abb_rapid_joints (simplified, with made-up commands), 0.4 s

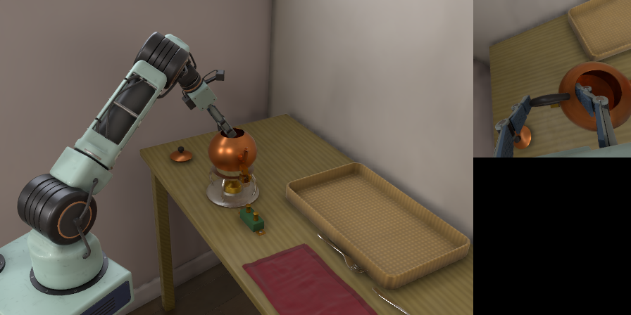R joints 1 53 41 75 -72 57 -90, 726 174 196, 50 -21 -84, -46 -89 -6, 91. Torso joints 362. Base. Camera -384 -739 935, 68 53 -51, 62 -79 1
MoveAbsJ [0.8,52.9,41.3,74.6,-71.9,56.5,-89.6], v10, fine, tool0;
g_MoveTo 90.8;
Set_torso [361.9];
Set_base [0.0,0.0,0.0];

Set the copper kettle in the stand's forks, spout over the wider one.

MoveAbsJ [0.6,52.9,40.8,75.3,-72.2,56.3,-88.4], v20, fine, tool0;
g_MoveTo 81.5;
Set_base [-0.1,0.0,0.0];
